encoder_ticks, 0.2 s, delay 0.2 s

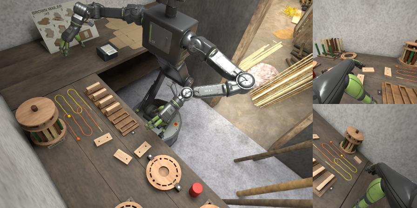R joints 61 67 -37 117 -113 89 -142, 468 -325 268, 0 0 -100, 100 0 0, 96, tips 15 -12 123, 21 106 124, 4 106 125, -13 107 122, -28 104 102. L joints 21 83 -43 130 11 -36 118, 461 266 155, 42 -53 -74, -89 -40 -22, 96, tips 15 12 123, 24 -104 125, 6 -106 125, -10 -40 66, -22 -39 59. Torso joints 456. Base. Camera 939 602 1001, -53 -35 -77, -64 76 9
2739,2815,1627,3375,757,3066,437,96,15,-12,123,21,106,124,4,106,125,-13,107,122,-28,104,102,2282,2990,1564,3533,2171,1641,3387,96,15,12,123,24,-104,125,6,-106,125,-10,-40,66,-22,-39,59,456,0,0,2048

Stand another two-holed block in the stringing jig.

2739,2815,1627,3375,758,3066,437,96,15,-12,123,21,106,124,4,106,125,-13,107,122,-28,104,102,2425,2897,1522,3496,2367,1471,3042,96,15,12,123,24,-105,124,6,-106,125,-10,-40,66,-21,-39,59,456,0,0,2048
